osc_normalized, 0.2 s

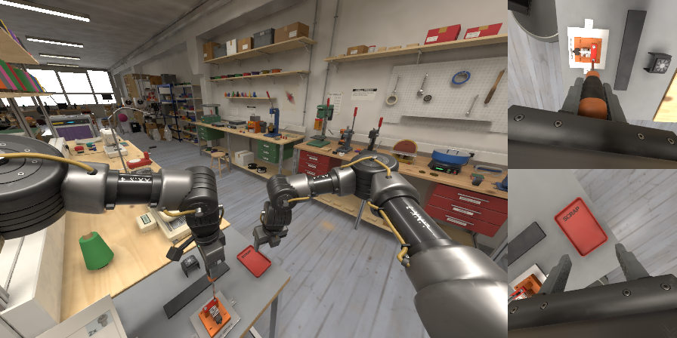R 560 -249 148, 31 0 -95, 1 -100 0, 69. L 491 -41 211, 0 0 -100, 97 23 0, 29. Base. Camera 136 -34 673, 85 -33 -40, -36 -93 0

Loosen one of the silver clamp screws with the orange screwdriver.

[0.000, 0.000, 0.000, 0.000, 0.000, 0.000, -0.26, -0.005, 0.001, -0.003, 0.002, 0.000, -0.653, 1.00, 0.000, 0.000, 0.000]
